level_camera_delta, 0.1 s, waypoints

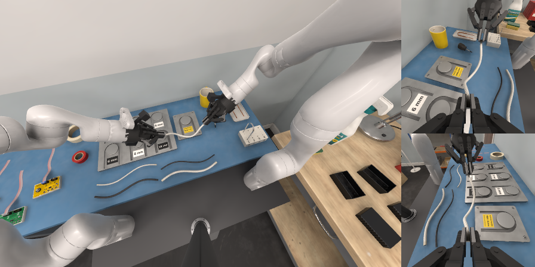R 31 488 357, -66 70 -28, -33 7 94, 6. L -176 490 283, 63 70 34, 53 -7 -84, 6. Camera 1490, 0 86 51, 100 0 0

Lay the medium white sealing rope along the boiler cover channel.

R495495510499512497494 L505495515497487502494
